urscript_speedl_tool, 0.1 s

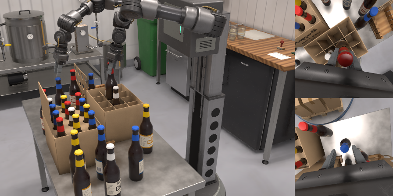R -503 688 1726, -23 97 -12, -46 0 89, 50. L -194 653 1668, -24 97 5, 30 3 95, 33. Base. Camera 988, 0 44 90, 100 0 0

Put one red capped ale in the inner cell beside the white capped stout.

speedl(in_tool([0.000, 0.000, 0.000, 0.00, 0.00, 0.00]), a=5) # right
rq_move(138) # right
speedl(in_tool([-0.023, -0.002, 0.073, 0.00, 0.00, 0.00]), a=5) # left
rq_move(255) # left
set_base([0.000, 0.000, 0.00])
